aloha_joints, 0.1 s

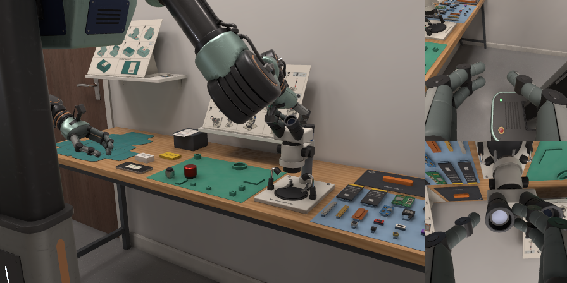R joints -18 41 120 17 -55 -58, 494 -383 274, 70 -8 -71, 11 99 0, 45, tips 0 -31 145, 12 30 146, -12 32 146. L joints -35 16 115 77 -79 -7, 219 91 206, 0 -88 -47, -100 0 0, 30, tips 0 24 145, 12 -23 146, -12 -23 146. Torso joints 908. Base. Camera -586 -733 532, 84 48 -27, 49 -87 -3
[-0.617, 0.287, 2.002, 1.347, -1.374, -0.128, 0.24, 0.000, 0.024, 0.145, 0.012, -0.023, 0.146, -0.012, -0.023, 0.146, -0.313, 0.722, 2.087, 0.301, -0.959, -1.020, 0.36, 0.000, -0.031, 0.145, 0.012, 0.030, 0.146, -0.012, 0.032, 0.146, 0.908, 0.000, 0.000, 0.000]

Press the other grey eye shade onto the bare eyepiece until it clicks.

[-0.616, 0.287, 2.001, 1.347, -1.374, -0.128, 0.24, 0.000, 0.024, 0.145, 0.012, -0.023, 0.147, -0.012, -0.023, 0.147, -0.312, 0.719, 2.088, 0.299, -0.962, -1.021, 0.36, 0.000, -0.031, 0.145, 0.012, 0.030, 0.146, -0.012, 0.033, 0.146, 0.908, 0.000, 0.000, 0.000]
